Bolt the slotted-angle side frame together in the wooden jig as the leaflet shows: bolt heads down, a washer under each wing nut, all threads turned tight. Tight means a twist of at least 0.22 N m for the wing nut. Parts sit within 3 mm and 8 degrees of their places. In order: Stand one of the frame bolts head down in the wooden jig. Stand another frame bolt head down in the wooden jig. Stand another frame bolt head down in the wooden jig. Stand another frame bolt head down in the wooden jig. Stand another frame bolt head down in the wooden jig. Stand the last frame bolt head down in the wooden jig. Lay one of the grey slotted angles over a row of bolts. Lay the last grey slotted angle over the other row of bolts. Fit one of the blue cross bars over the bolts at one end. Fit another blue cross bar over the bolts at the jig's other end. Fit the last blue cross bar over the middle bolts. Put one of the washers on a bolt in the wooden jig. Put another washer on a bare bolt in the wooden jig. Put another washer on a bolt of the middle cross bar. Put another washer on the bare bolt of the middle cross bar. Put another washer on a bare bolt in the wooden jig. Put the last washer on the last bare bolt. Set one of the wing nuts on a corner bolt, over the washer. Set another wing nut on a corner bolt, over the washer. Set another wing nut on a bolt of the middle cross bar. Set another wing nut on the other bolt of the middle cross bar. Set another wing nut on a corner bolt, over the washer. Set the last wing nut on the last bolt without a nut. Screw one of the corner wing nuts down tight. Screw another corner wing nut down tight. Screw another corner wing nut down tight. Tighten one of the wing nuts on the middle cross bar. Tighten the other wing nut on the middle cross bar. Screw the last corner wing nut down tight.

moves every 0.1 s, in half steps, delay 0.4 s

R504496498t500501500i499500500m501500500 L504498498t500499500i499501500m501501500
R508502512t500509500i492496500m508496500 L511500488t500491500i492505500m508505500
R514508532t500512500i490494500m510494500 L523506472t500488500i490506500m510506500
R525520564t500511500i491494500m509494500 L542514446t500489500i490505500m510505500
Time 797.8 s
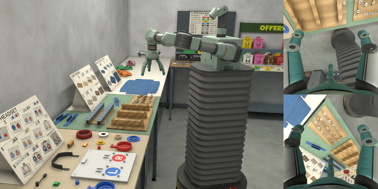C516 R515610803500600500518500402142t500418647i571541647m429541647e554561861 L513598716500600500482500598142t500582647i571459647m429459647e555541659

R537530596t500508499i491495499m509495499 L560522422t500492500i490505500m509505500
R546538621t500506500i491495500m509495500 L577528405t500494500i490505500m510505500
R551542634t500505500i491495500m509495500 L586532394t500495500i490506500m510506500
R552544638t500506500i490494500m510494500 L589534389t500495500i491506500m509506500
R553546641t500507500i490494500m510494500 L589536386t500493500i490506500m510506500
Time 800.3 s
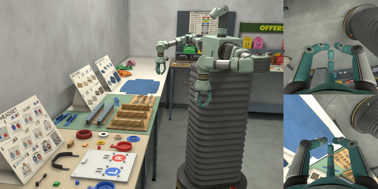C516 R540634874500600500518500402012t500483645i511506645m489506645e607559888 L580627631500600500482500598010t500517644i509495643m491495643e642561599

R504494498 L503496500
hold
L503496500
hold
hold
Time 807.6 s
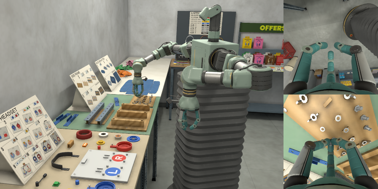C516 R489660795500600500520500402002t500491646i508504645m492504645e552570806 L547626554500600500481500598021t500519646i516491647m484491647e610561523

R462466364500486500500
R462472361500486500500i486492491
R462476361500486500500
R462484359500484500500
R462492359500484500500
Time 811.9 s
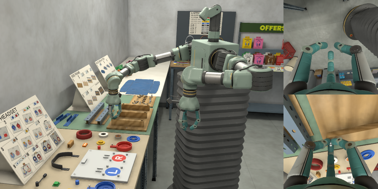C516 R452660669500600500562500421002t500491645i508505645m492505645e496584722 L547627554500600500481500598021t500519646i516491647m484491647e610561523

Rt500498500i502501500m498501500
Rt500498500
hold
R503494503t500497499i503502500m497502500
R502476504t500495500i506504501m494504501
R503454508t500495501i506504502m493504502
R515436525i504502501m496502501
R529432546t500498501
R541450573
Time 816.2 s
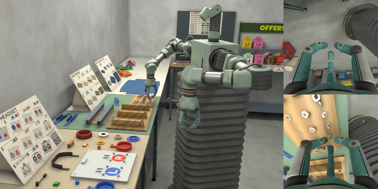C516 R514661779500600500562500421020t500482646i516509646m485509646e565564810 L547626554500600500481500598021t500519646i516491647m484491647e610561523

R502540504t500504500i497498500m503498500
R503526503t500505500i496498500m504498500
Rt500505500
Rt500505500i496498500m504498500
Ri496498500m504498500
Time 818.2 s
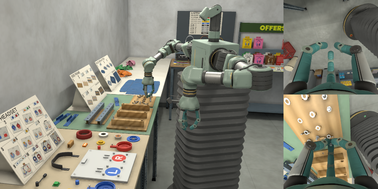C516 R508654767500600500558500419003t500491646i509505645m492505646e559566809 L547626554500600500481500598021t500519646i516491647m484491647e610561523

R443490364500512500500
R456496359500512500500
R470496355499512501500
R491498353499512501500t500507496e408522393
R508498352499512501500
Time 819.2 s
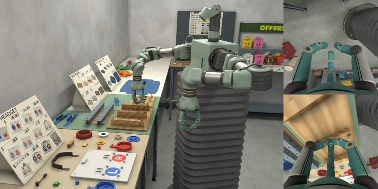C516 R489648705500600500543500410003t500491646i508505645m492505646e512577774 L547627554500600500481500598021t500519646i516491647m484491647e610561523

R522518379497510500500
R519520406497508500500
R514518434
R509510467500502500500
hold
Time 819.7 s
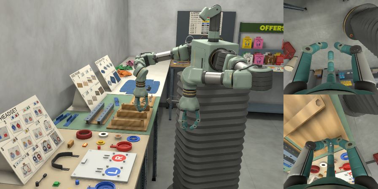C516 R495650673500600500534500406003t500491646i508505645m492505646e500584745 L547627554500600500481500598021t500519646i516491647m484491647e610561523

hold
R501498501
hold
R501500501
R502506504
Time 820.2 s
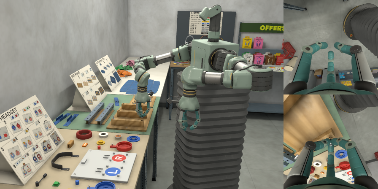C516 R497653661500600500531500405003t500491646i508505645m492505646e498588731 L547627554500600500481500598021t500519646i516491647m484491647e610561523

R502516504
R502522504
R502524504
R503522503
R503522503
R501514501
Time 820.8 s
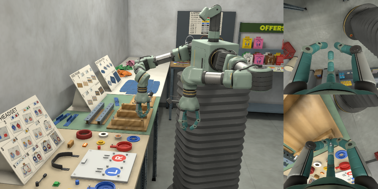C516 R497654661500600500531500405003t500491646i508505645m492505646e498589731 L547627554500600500481500598021t500519646i516491647m484491647e610561523

R501506501
Rt500509495m510494494
Rt500510495
Rm511494494
Ri489494494m511493493
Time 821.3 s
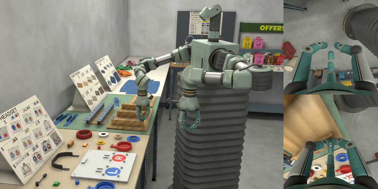C516 R497659662500600500531500405003t500491646i508505645m492505645e499592731 L547627554500600500481500598021t500519646i516491647m484491647e610561523

R501496501
R501490501
R500488500t500510494m511494493
R500492500
R500498500
R501506501
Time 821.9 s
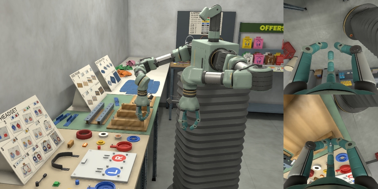C516 R497659661500600500531500405003t500491646i508504645m492504645e499592731 L547627554500600500481500598021t500519646i516491647m484491647e610561523

R501508501
R503508503t500510495i488493493m512492493
R503508503t500511494i487493492m512492492
hold
Rt500512494
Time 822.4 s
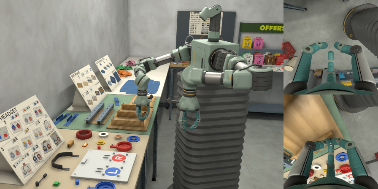C516 R496659661500600500531500405002t500492645i508505645m492505645e499592731 L547627554500600500481500598021t500519646i516491647m484491647e610561523

hold
hold
R500498503
R502492504
R503490506
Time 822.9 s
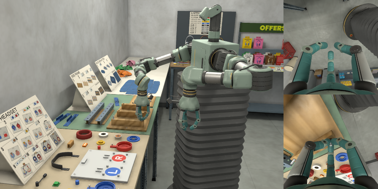C516 R496659661500600500531500405002t500491645i508504645m492504645e499592731 L547627554500600500481500598021t500519646i516491647m484491647e610561523

R506494505
R506498505
R504506504t500511494i488493493m511492493
R503508503
R501508501
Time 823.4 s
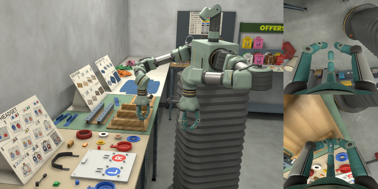C516 R497658661500600500531500405002t500492646i508505645m492505645e499591731 L547627554500600500481500598021t500519646i516491647m484491647e610561523

R503506503t500510494i489494493m511493494
hold
hold
R503496503
R503490503t500512494i488493493m512493493
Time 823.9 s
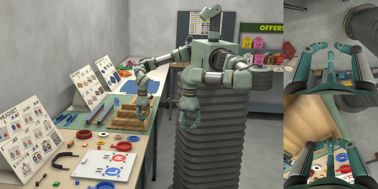C516 R497659662500600500531500405002t500492646i508505645m492505645e499592732 L547627554500600500481500598021t500519646i516491647m484491647e610561523

R503488500
R503490497
R503498497
R501506499t500510494i489493493m511492493
R501510501t500509495m510493494
R500508503i490494494
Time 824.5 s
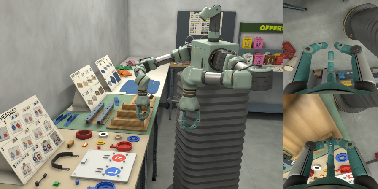C516 R497658662500600500531500405002t500492645i508505645m492505645e499592732 L547627554500600500481500598021t500519646i516491647m484491647e610561523

R500508503
hold
hold
R502500504
R502492504
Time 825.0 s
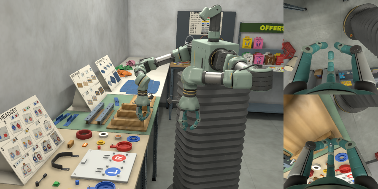C516 R497659661500600500531500405002t500492646i508505645m492505645e499592731 L547626554500600500481500598021t500519646i516491647m484491647e610561523

R499492504
R497494506
R497500506
R500504506
R502508504
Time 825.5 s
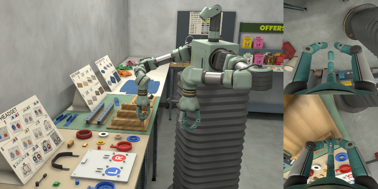C516 R497658661500600500531500405003t500492646i508505645m492505645e499592731 L547627554500600500481500598021t500519646i516491647m484491647e610561523

R500508503
R500506503
hold
hold
R500496503
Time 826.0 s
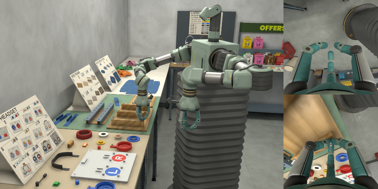C516 R497659662500600500531500405003t500492645i508505645m492505645e499592732 L548627554500600500481500598021t500519646i516491647m484491647e610561523

R500490503500498500500
R501490501500480500500
R501492501500460500500
R504494501500448500500
R504496501500450500500
R503500500499466501500
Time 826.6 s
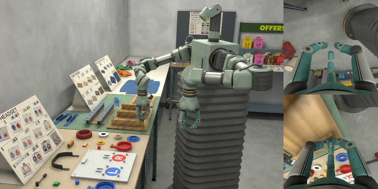C516 R496659662500600500532500405003t500492645i508505645m492505645e499592732 L547627554500600500481500598021t500519646i516491647m484491647e610561523

R503506500
R501508501
R501508501
R501508501500500500500
hold
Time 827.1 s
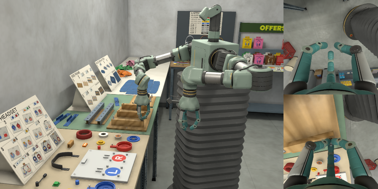C516 R497658661500600500560500420003t500492645i508505645m492505645e498588731 L547627554500600500481500598021t500519646i516491647m484491647e610561523

hold
R501498501t500511494i488494493
R503490503500504500500
R501490501500522500500
R501492501500546500500
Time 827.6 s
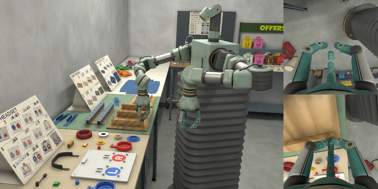C516 R497659661500600500562500421002t500491646i508504645m492505645e498589731 L547626554500600500481500598021t500519646i516491647m484491647e610561523

R503496503500574500500
R503498503500590500500
R502496504500586500500
R500498503500566500500
R501502501500538500500
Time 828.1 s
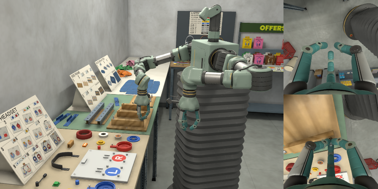C516 R496658661500600500552500414003t500492646i508505645m492505645e498589731 L547627554500600500481500598021t500519646i516491647m484491647e610561523

R501508501500518500500e501504496
R501508501t500510495i489494494
R501508501
hold
R501506501500498500500
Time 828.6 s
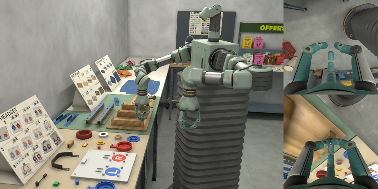C516 R497658661500600500499500400003t500492646i508505645m492505645e501595732 L547627554500600500481500598021t500519646i516491647m484491647e610561523

hold
Ri490495495m509494495
hold
R503504503
R503494503
